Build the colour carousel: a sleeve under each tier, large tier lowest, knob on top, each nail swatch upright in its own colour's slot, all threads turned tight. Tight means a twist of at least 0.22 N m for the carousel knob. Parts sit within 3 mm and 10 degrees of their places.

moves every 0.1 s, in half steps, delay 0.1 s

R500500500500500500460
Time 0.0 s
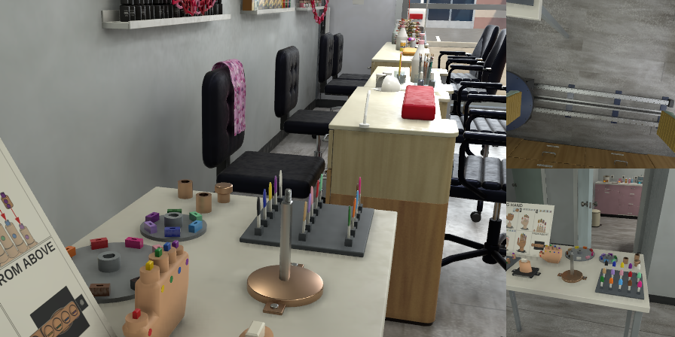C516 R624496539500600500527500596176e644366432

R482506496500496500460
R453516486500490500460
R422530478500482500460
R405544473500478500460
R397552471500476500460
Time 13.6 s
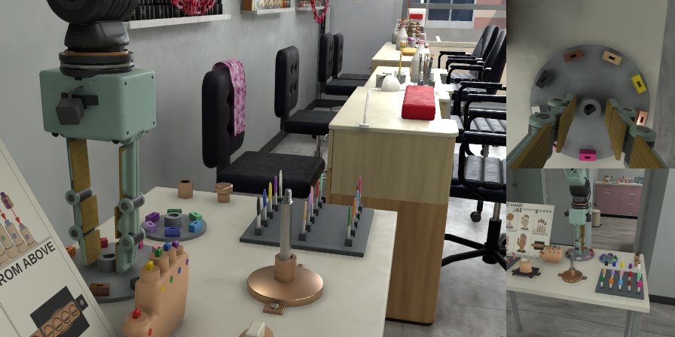C516 R453583436500600500406500535037e533417406

hold
R500494500500502500500
R500468500500508500500
R503438500500520500500
R513414498500542500500
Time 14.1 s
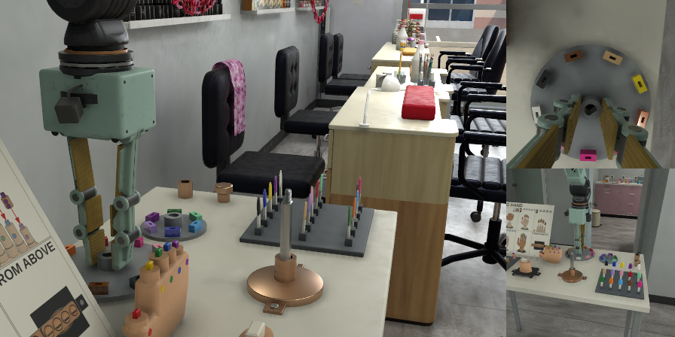C516 R453582435500600500407500537029e534416405

R523410497500564500500
R539414493499576499500
R555420492499578499500
R568436490499578499500
R576444487497578497500
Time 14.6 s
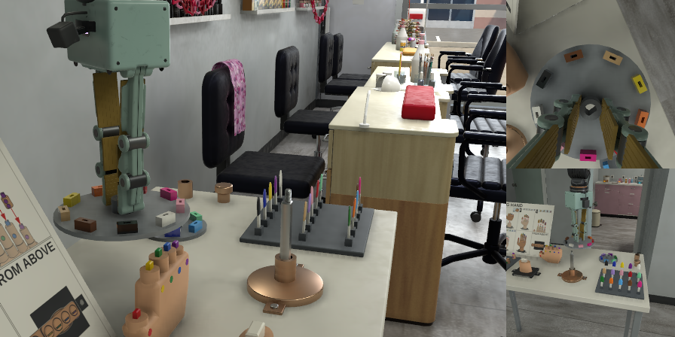C516 R461560434499600501440499580029e547400402

R583454485497578497500
R586462485498578496500
R587468487498578496500
R590472487497576494500
R592472485496576496500
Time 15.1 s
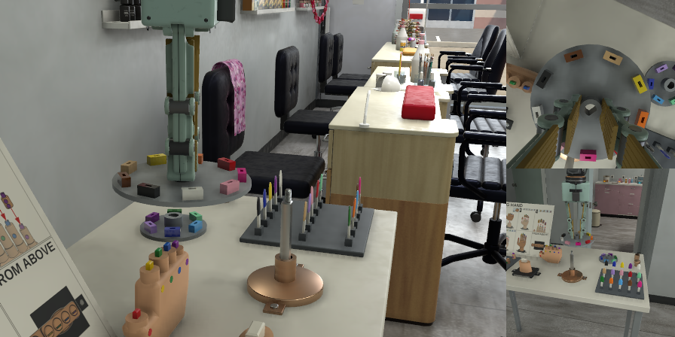C516 R482549431498600501507499600029e564384397

R592474485497578497500
R592478485498578496500
R590486487497576494500
R575502488497566494500
R555518492498552496500
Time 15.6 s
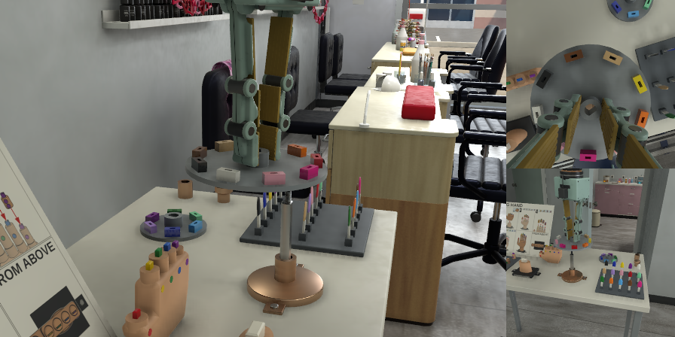C516 R505543427498600501570501572029e580372394

R527522495498532496500
R510516498500518497500
hold
R500502500
hold
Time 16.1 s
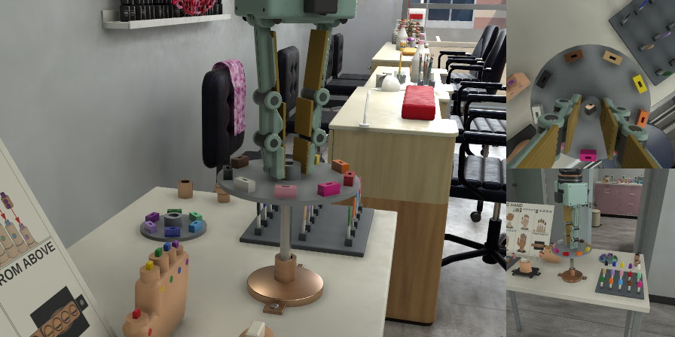C516 R513547426500600500587500549029e581372394

hold
R500510497
R500522497
R499530499
R500528500
